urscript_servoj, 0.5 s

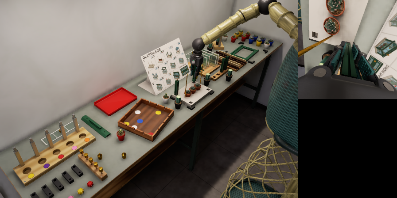R joints 104 34 50 95 -79 -58 -35, 779 -176 112, 0 0 -100, 100 -1 0, 19. Torso joints 806. Base. Camera -72 1218 1134, 54 -57 -62, -73 -69 0
servoj([1.8235, 0.5871, 0.8731, 1.6621, -1.3809, -1.0134, -0.6115])
rq_move(211)
set_torso([0.806])
set_base([0.000, 0.000, 0.0000])

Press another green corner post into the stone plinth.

servoj([1.7840, 0.5774, 0.8650, 1.6440, -1.4099, -0.9831, -0.6015])
rq_move(255)
set_base([0.000, 0.000, -0.0002])
